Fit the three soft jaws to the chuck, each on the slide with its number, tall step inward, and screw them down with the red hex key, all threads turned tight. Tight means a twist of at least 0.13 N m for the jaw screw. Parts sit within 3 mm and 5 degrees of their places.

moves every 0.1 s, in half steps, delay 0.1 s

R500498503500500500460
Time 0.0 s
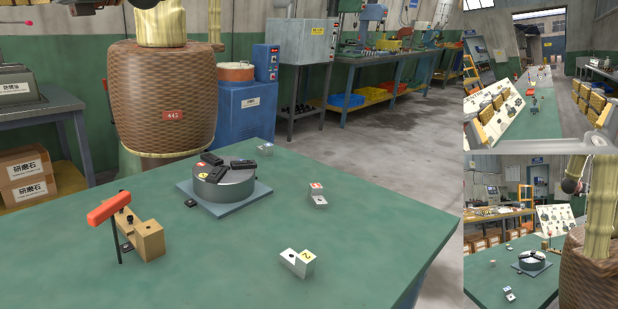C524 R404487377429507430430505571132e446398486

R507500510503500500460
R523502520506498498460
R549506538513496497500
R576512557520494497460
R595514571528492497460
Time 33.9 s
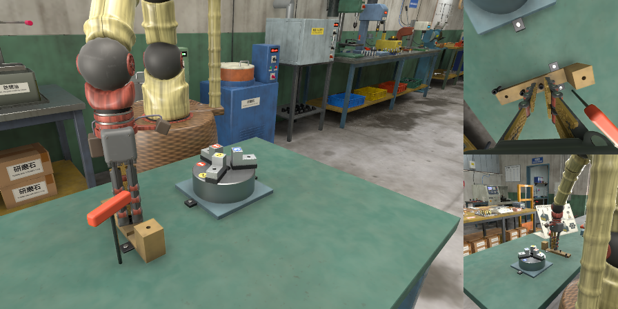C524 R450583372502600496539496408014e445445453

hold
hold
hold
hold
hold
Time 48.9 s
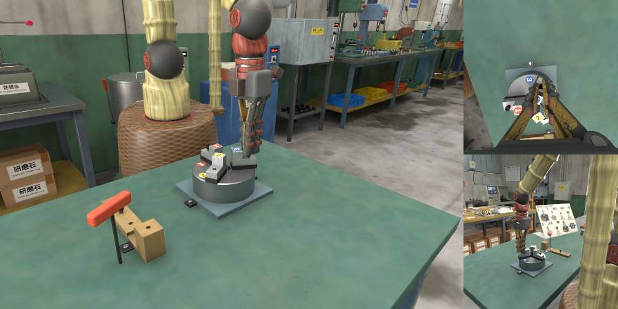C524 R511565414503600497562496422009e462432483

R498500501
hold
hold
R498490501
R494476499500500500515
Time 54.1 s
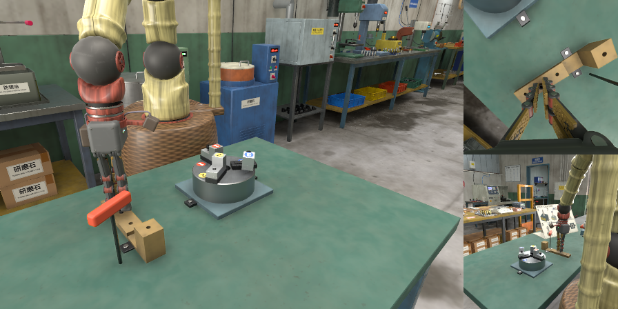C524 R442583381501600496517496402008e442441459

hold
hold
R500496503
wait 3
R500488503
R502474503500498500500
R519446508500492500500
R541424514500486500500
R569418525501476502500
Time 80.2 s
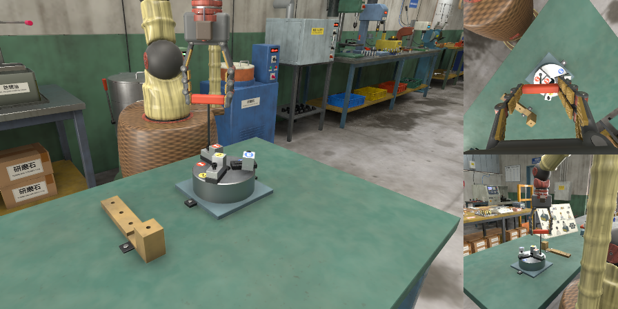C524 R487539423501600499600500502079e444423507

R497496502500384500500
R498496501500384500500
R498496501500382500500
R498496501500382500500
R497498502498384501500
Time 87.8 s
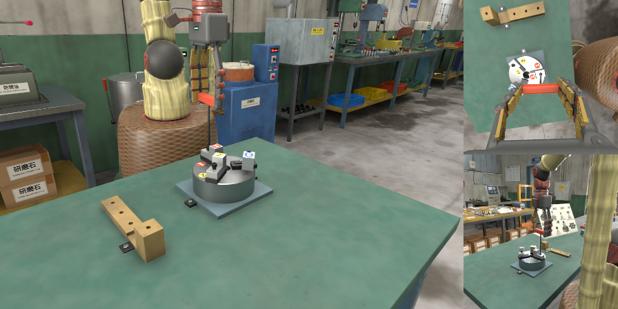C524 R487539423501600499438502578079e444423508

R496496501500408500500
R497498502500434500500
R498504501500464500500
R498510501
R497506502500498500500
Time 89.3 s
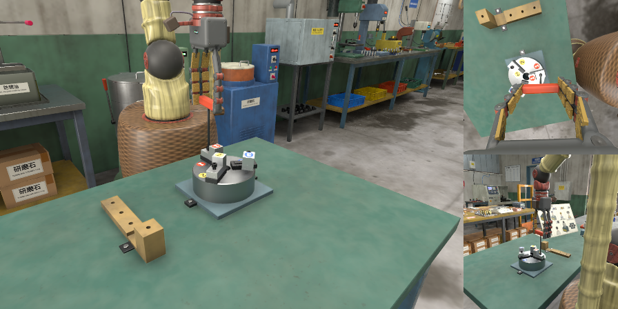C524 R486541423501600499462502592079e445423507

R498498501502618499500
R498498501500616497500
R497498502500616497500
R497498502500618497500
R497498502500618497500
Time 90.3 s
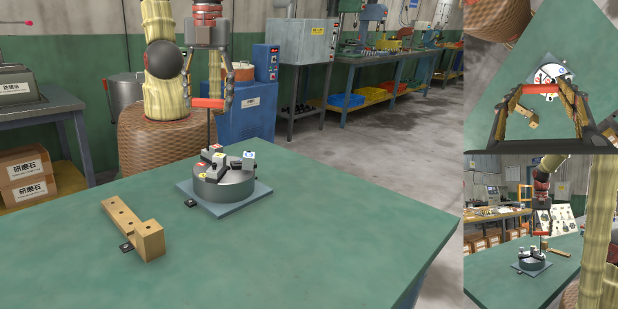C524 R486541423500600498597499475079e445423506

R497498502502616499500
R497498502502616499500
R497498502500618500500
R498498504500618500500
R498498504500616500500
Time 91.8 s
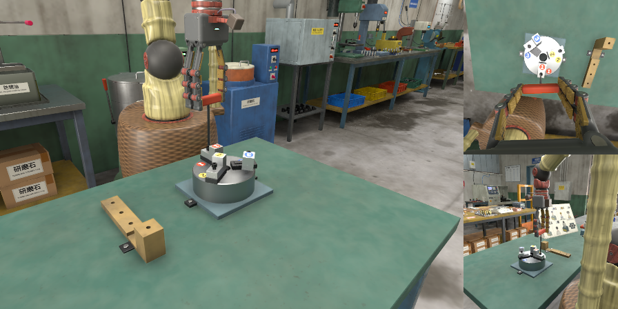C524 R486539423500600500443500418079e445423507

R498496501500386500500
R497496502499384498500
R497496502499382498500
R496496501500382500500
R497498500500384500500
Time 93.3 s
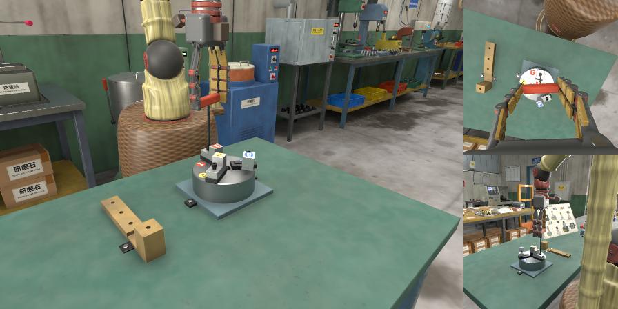C524 R487539423501600499543500590079e444423507

R497496502500382500500
R497496502500382500500
R497496502500384500500
R497498502500384500500
R498498501500386500500
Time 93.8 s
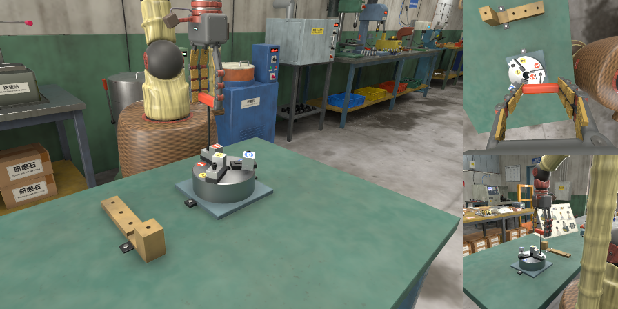C524 R486539423501600499438501579079e445423507

R498496501500406500500
R497498502500434500500
R497504502499466498500
R497510502499488498500
Re500522500
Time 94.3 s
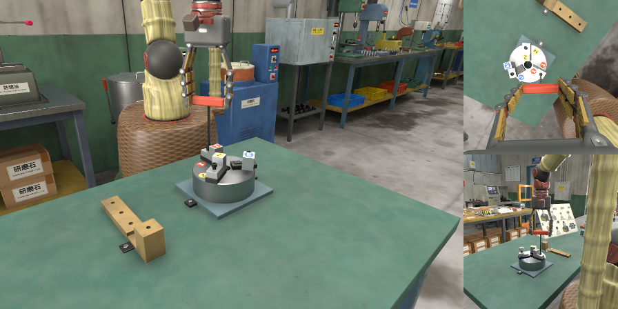C524 R486540423501600499404501526079e445423507

Re500522500
hold
hold
R496498501
R496492501
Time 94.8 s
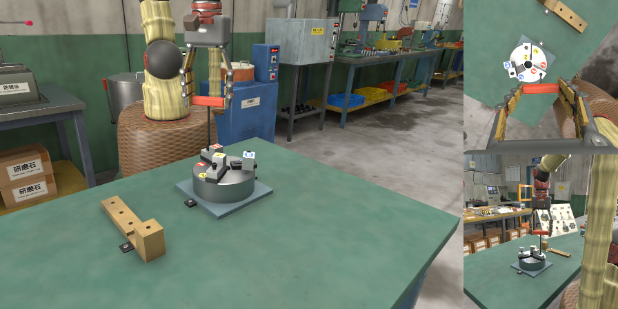C524 R486540423501600499403501526079e444425507

hold
R497496502
R497504502500500500500
R498508501
hold
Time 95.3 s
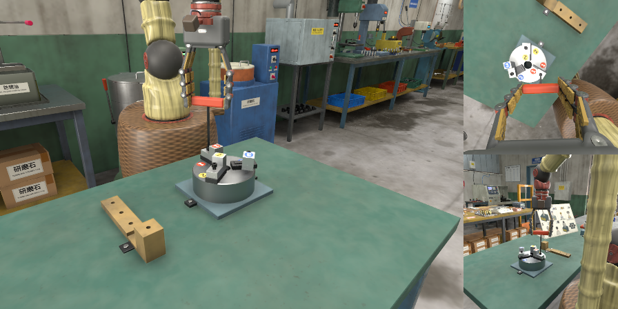C524 R486540423501600499403501526079e444425507

hold
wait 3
R496498501
hold
hold
hold
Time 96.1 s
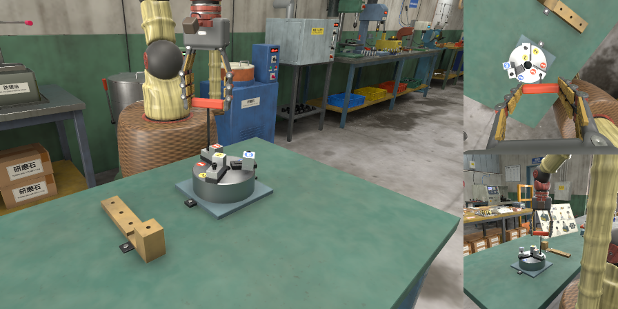C524 R486541423501600499403501526079e445425507

R497498502500524500500
R497498502500552500500
R497498502500582500500
R498498501501604502500
R497498500503616500500
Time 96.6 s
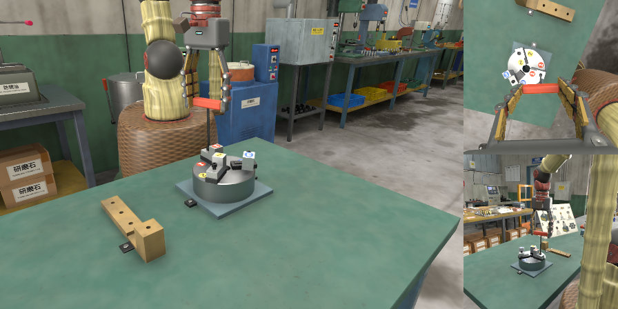C524 R486541423501600499419502559079e444425507

R496498501502618499500
R496498501500616500500
R497498502500616500500
R497498502500618500500
R496498501500618500500
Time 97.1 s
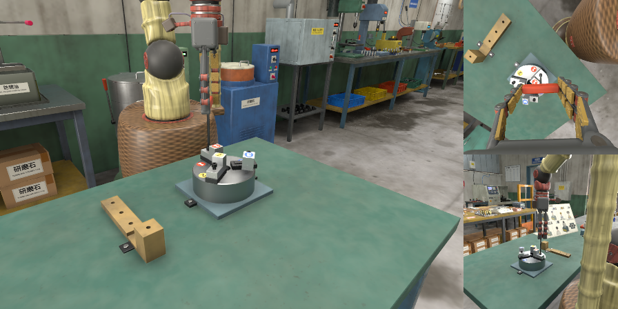C524 R486541423501600499516501599079e444425507

R496498501502616499500
R496498501502616499500
R497498502501618502500
R497498502501618502500
R497498502500616500500
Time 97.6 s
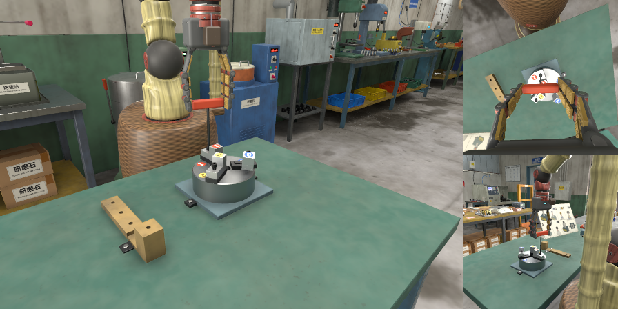C524 R486541423501600499596499529079e444424507

R497498502500616500500
R497498502500618500500
R496498501500618500500
R496498501500618500500
R497498502500618500500
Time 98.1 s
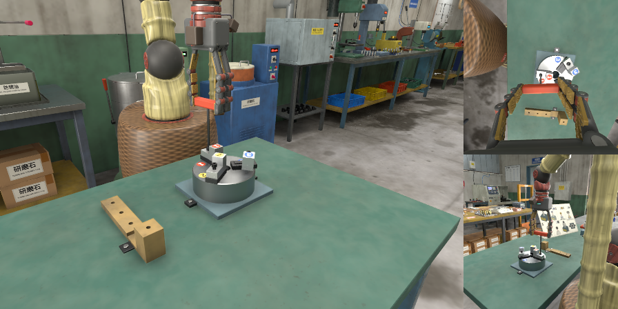C524 R486541423501600499569498427079e445424507

R497498502501616502500
R497498502501616502500
R497498502500618500500
R497498502500614500500
R497498502501592502500
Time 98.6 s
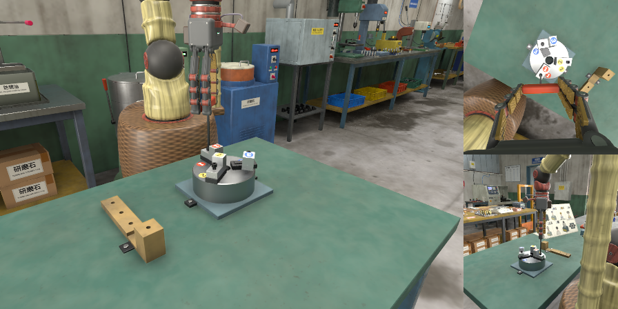C524 R486541423501600499465499406079e445424507

R498498501501566502500
R497498502501536502500
hold
hold
R497490502500490500500
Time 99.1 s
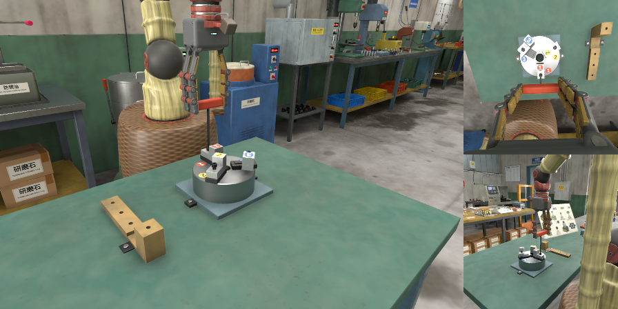C524 R486541423501600499423500436079e445424507

R497482502500480500500
R496482501500464500500
R497490500500446500500
R498496501500420500500
R498498501500398500500
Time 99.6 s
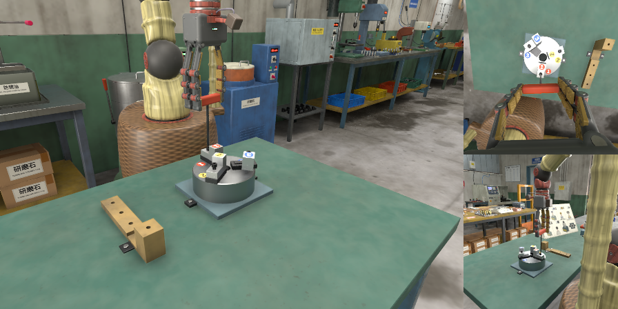C524 R486539423501600499443500418079e444424507

R498498501498388501500
R497496500500384500500
R497496500500384500500
R497496500500386500500
R497498502500386500500
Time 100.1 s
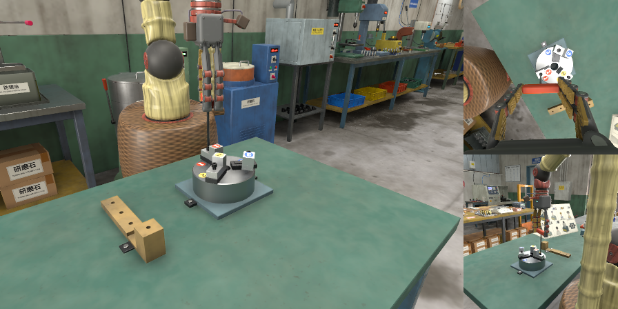C524 R486539423500600499542499409079e444424507

R497498502500384500500
R498496501500384500500
R498496501500386500500
R498496501500386500500
R497498502500384500500
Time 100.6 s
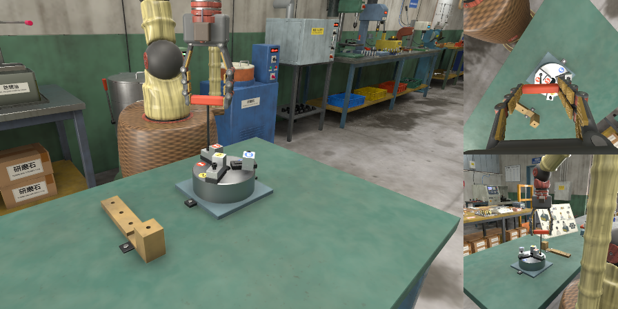C524 R486539423501600499600499495079e444424507

R497498502500384500500
R497498502500384500500
R498496501500386500500
R498496501500386500500
R498496501500384500500
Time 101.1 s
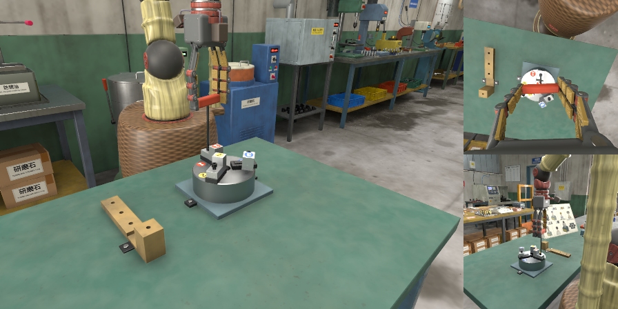C524 R486539423501600499550500586079e444424507

R497496502499384498500
R497496502499384498500
R497496502498384501500
R497498500498386501500
R498498501500390500500
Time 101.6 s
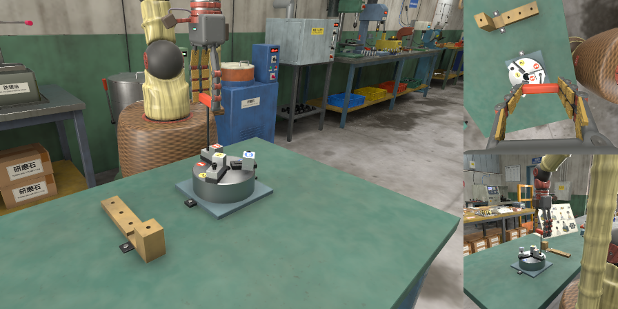C524 R486539423501600499446501584079e444424507

R497496502500408500500
R497496502500434500500
R497504502500466500500
R497510500500488500500
R497508500
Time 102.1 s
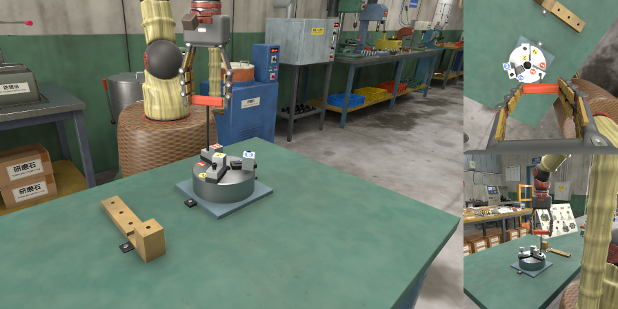C524 R486540423500600499404501527079e445424507

hold
Re498514507
hold
R497506502
hold
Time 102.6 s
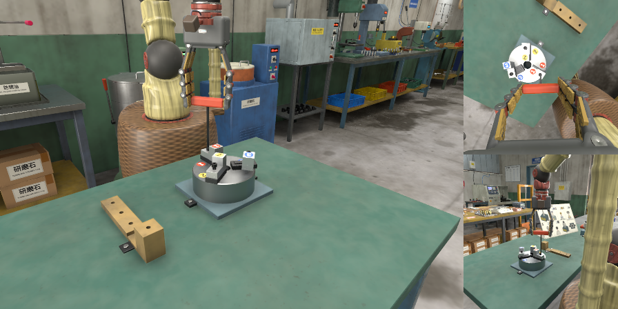C524 R486540423500600500403500526079e445424506

R498498501
R498492501
hold
R497496502
R497504502
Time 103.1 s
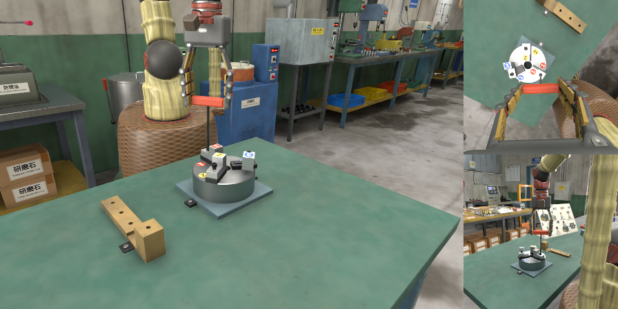C524 R486540423500600499403500526079e444424507

R497508502
hold
R497500502500500500500
hold
hold
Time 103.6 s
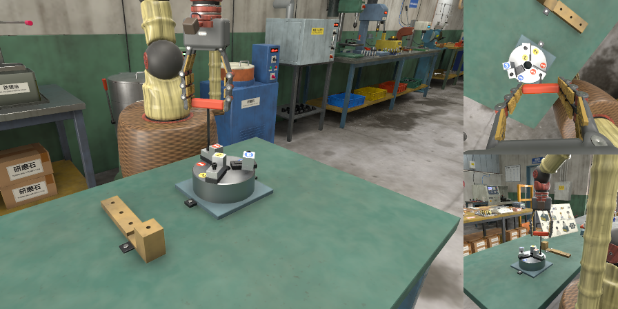C524 R486541423501600499403501526079e445425507

R496498501500522500500
R496498501500548500500
R496498501500574500500
R497498500501594502500
R497498500501602502500
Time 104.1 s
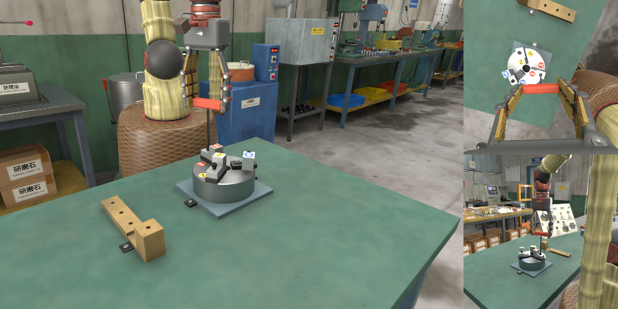C524 R486541423501600499417502556079e444425507

R496498501500600500500
R497498502500582500500
R497498502500560500500
R497498502501532502500
hold
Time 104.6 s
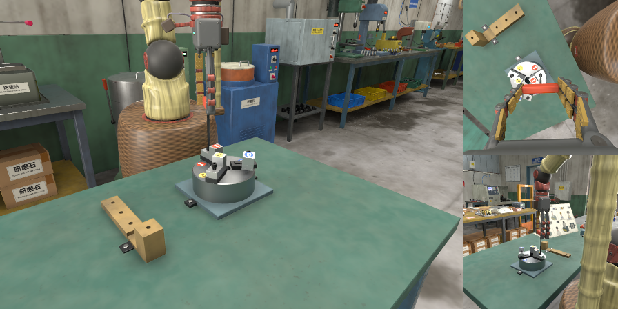C524 R486541423501600499484501599079e444424507

hold
R497498502500520500500
R496498501500544500500
R496498501501568502500
R497498500501586502500
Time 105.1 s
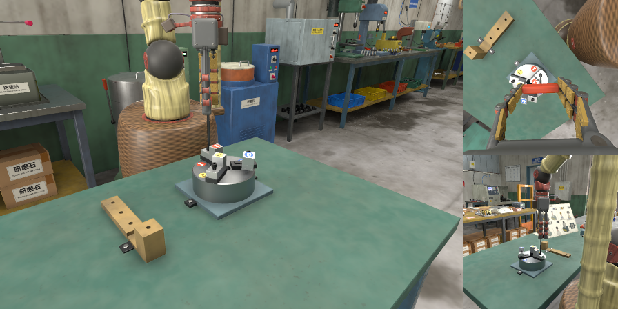C524 R486541423502600499505501600079e444424507

R496498501501594502500
R496498501500594500500
R497498502500576500500
R497498502500554500500
R497498502500530500500
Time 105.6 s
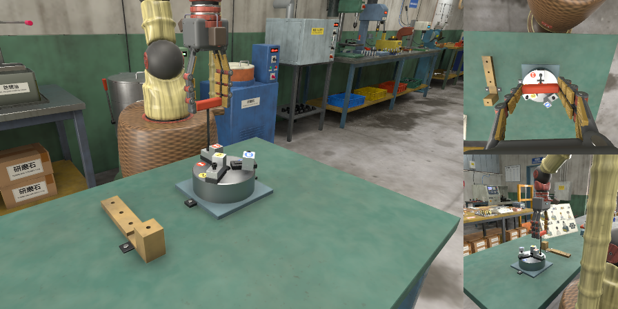C524 R486541423501600499575500566079e445424507

hold
Re502510496
hold
hold
R496498501501520502500
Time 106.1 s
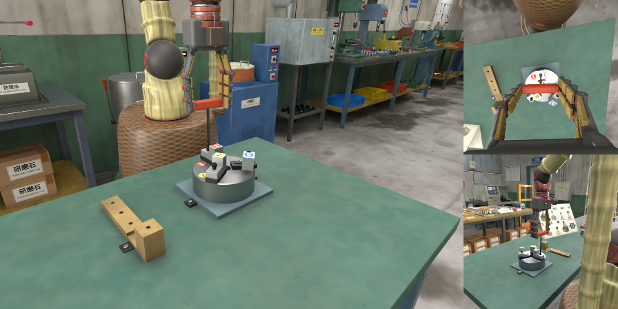C524 R486541423502600499583500555079e444425507

R496498501501544502500
R496498501501568502500
R497498502500586500500
R497498502500596500500
R497498502501594502500
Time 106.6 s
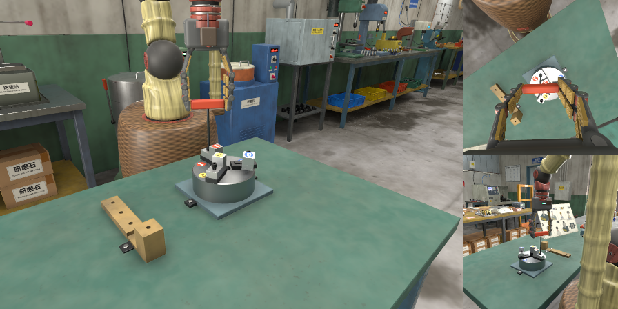C524 R486541423501600499599499510079e444425507

R496498501501576502500
R496498501500554500500
R497498502500528500500
hold
R498498501501502502500
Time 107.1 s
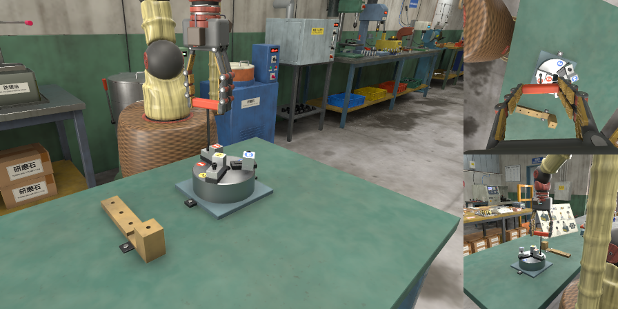C524 R486541423501600499587498451079e444425507

hold
hold
R497498502500520500500
R497498502500544500500
R496498501500568500500
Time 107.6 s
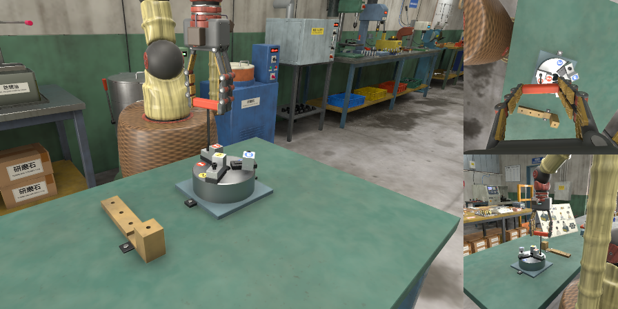C524 R486541423501600499584499445079e445425507

R496498501500586500500
R497498502500594500500
R497498502501592502500
R497498502501576502500
R497498502500556500500
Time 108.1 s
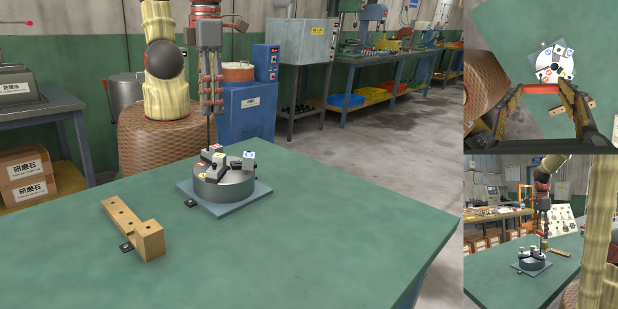C524 R486541423501600499522499402079e445425507

R497498502500530500500
hold
hold
R497496502500494500500
R496494501500486500500
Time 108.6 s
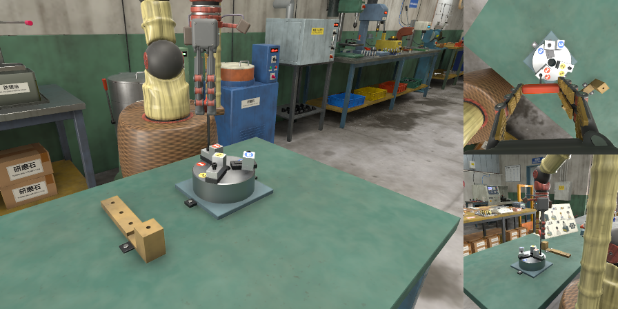C524 R486541423501600499497499400079e445425507

R496484501500488500500
R498474501500488500500
R503470500498454501500
R509470498500414500500
R514476495501394502500
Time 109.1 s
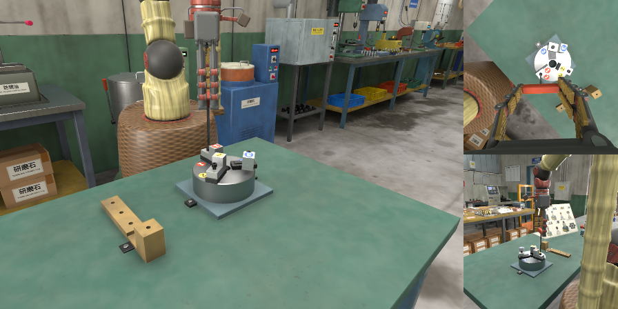C524 R486537423501600499519499402079e444424508

R517482492501390502500
R518488491500388500500
R518490494500388500500
R515492496500388500500
R515492496500388497500
